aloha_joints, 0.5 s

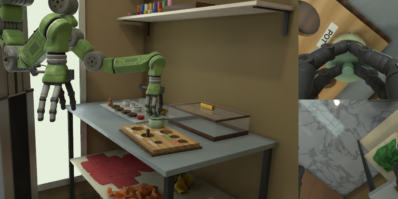R joints 36 -41 72 85 111 159 -15, 323 -373 209, 0 0 -100, 0 100 0, 126, tips 18 -74 147, 18 74 147, -18 74 147, -18 -74 147. L joints -3 13 25 61 138 123 32, 556 169 92, 0 0 -100, 32 95 0, 0, tips 18 6 146, 18 -7 146, -18 -15 146, -18 15 146. Torso joints 842. Base. Camera 737 -1198 429, -15 97 -19, 99 16 3
[-0.058, 0.224, 0.429, 1.073, 2.403, 2.142, 0.566, 0.00, 0.018, 0.006, 0.146, 0.018, -0.007, 0.146, -0.018, -0.015, 0.146, -0.018, 0.015, 0.146, 0.629, -0.710, 1.262, 1.483, 1.931, 2.770, -0.270, 1.00, 0.018, -0.074, 0.147, 0.018, 0.074, 0.147, -0.018, 0.074, 0.147, -0.018, -0.074, 0.147, 0.842, 0.000, 0.000, 0.000]

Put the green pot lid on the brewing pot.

[-0.058, 0.226, 0.419, 1.070, 2.413, 2.125, 0.576, 0.04, 0.018, 0.012, 0.146, 0.018, -0.013, 0.146, -0.018, -0.016, 0.145, -0.018, 0.016, 0.145, 0.629, -0.709, 1.262, 1.483, 1.931, 2.770, -0.270, 1.00, 0.018, -0.074, 0.147, 0.018, 0.074, 0.147, -0.018, 0.074, 0.147, -0.018, -0.074, 0.147, 0.842, 0.000, 0.000, 0.000]
